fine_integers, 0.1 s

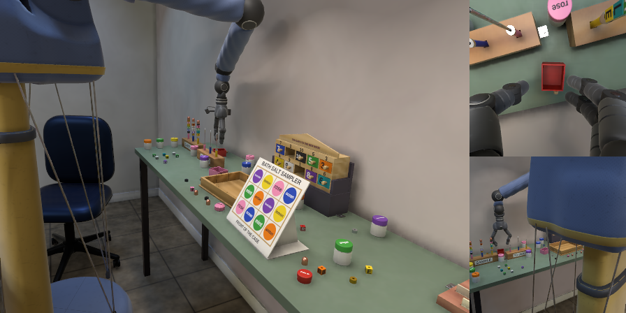R 774 -113 97, -1 -1 -100, 55 83 -1, 63, tips 0 -44 177, 15 42 179, -15 42 178. Base. Camera -338 -1343 442, 68 68 -26, 72 -70 4
77395,-11339,9741,-9043,-29986,161,6341,0,-4379,17666,1517,4213,17855,-1517,4212,17809,0,0,0

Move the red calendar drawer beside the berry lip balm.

78115,-10536,7179,-8557,-30275,-32,6355,0,-4397,17666,1517,4223,17850,-1517,4220,17804,-2,5,-4
